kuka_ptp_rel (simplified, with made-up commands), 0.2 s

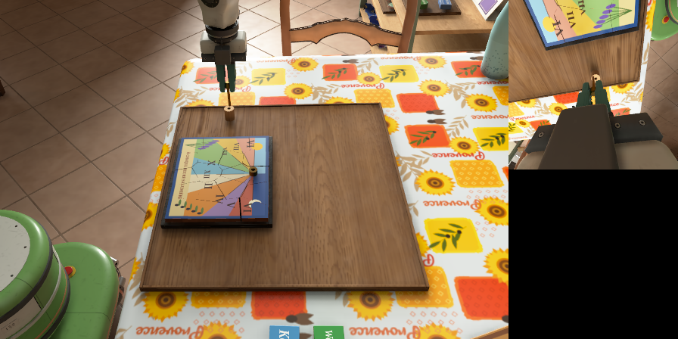R joints -90 84 117 113 -73 -68 63, 614 205 118, 0 0 -100, -100 1 0, 11. Torso joints 491. Base. Camera 730 -780 759, -5 74 -68, 100 3 -4

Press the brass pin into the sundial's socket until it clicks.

PTP_REL {A1 4.92, A2 -2.07, A3 -1.62, A4 2.32, A5 1.86, A6 -3.17, A7 -7.42}
GRIP(0.0)
